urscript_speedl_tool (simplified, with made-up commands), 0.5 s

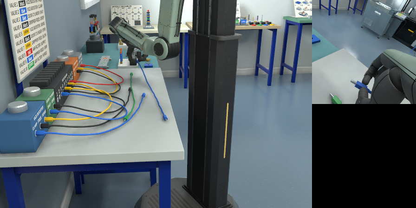R -107 426 1814, -9 97 23, 94 0 35, 1, tips 23 40 128, 25 67 131, 8 54 77, -13 51 69. Base. Camera 1357, 0 35 94, 100 1 0

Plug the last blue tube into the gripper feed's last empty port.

speedl(in_tool([-0.013, -0.143, -0.024, 0.18, -0.04, -0.70]), a=5)
rq_move(255)
set_thumb([0.001, 0.006, -0.003])
set_index([0.001, -0.006, -0.004])
set_middle([0.000, 0.000, 0.003])
set_ring([0.000, -0.001, 0.002])
set_base([0.000, 0.000, 0.000])
